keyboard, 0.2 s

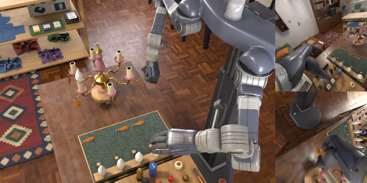R 49 1086 1166, -52 82 25, 54 54 -65, 18, tips 16 24 106, 17 70 107, 6 44 74, -10 40 66, -21 39 59. L 113 784 539, -13 91 40, 98 16 -6, 96, tips 15 12 123, 21 -106 124, 4 -106 125, -13 -107 122, -28 -104 102. Base. Camera 1217, 0 72 70, 100 0 0

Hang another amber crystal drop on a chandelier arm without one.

R> a5 r3 s37 k3 e4 l1 L> a1
